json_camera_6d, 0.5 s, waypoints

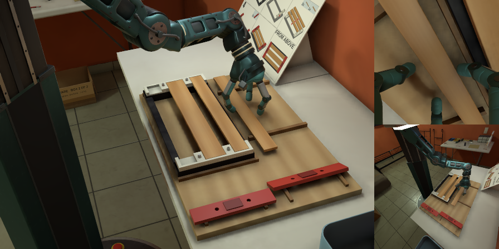R 171 -57 1309, 7 80 60, -73 -37 58, 70, tips 0 -45 153, 37 21 152, -37 21 153. Base. Camera 1590, -7 -80 -59
{"arm": {"position": [0.171, -0.057, 1.309], "rotation": [-0.685, 0.471, -0.555, -0.725, -0.370, 0.581], "gripper": 0.070, "thumb": [0.000, -0.045, 0.153], "index": [0.037, 0.021, 0.152], "middle": [-0.037, 0.021, 0.153]}, "base": [0.000, 0.000, 0.000]}

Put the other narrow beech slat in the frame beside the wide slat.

{"arm": {"position": [0.170, -0.052, 1.312], "rotation": [-0.685, 0.472, -0.555, -0.725, -0.370, 0.581], "gripper": 0.067, "thumb": [0.000, -0.045, 0.152], "index": [0.032, 0.018, 0.152], "middle": [-0.037, 0.021, 0.152]}, "base": [0.000, 0.000, 0.000]}
